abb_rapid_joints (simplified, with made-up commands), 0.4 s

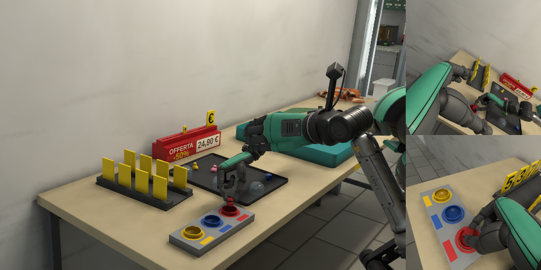R joints 65 56 -61 109 59 -52 66, 567 -119 920, 3 52 -85, 100 -6 0, 3, tips 15 34 125, 15 61 125, 6 44 71, -10 40 64, -21 39 58. L joints 60 36 -13 110 83 -77 65, 512 88 1190, -13 -89 -43, -99 11 5, 96, tips 15 12 123, 21 -106 124, 4 -106 125, -13 -107 122, -28 -104 102. Torso joints 222. Base. Camera 748 994 1480, -8 -94 -32, -100 7 5
T_ROB_R: MoveAbsJ [65.4,56.3,-60.6,109.4,58.5,-51.6,66.0], v10, fine, tool0;
T_ROB_R: g_MoveTo 3.0;
T_ROB_R: Set_thumb [14.7,34.3,124.6];
T_ROB_R: Set_index [15.5,60.8,125.3];
T_ROB_R: Set_middle [6.5,43.7,71.2];
T_ROB_R: Set_ring [-9.7,40.0,63.8];
T_ROB_R: Set_little [-21.5,39.3,57.6];
T_ROB_L: MoveAbsJ [59.5,36.3,-13.1,110.1,82.8,-77.4,65.3], v10, fine, tool0;
T_ROB_L: g_MoveTo 96.0;
T_ROB_L: Set_thumb [15.0,12.0,123.1];
T_ROB_L: Set_index [21.1,-105.6,124.2];
T_ROB_L: Set_middle [4.0,-106.2,125.3];
T_ROB_L: Set_ring [-12.6,-106.9,121.5];
T_ROB_L: Set_little [-28.1,-104.4,102.2];
Set_torso [222.1];
Set_base [0.0,0.0,0.0];

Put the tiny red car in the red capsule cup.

T_ROB_R: MoveAbsJ [63.3,55.5,-61.4,108.5,55.9,-49.5,66.7], v60, fine, tool0;
T_ROB_R: g_MoveTo 0.0;
T_ROB_R: Set_thumb [15.7,37.2,123.6];
T_ROB_R: Set_index [15.3,58.6,124.6];
T_ROB_R: Set_middle [6.4,43.7,71.1];
T_ROB_R: Set_ring [-9.8,40.1,64.2];
T_ROB_R: Set_little [-21.3,39.3,57.5];
Set_base [-0.1,0.0,0.0];
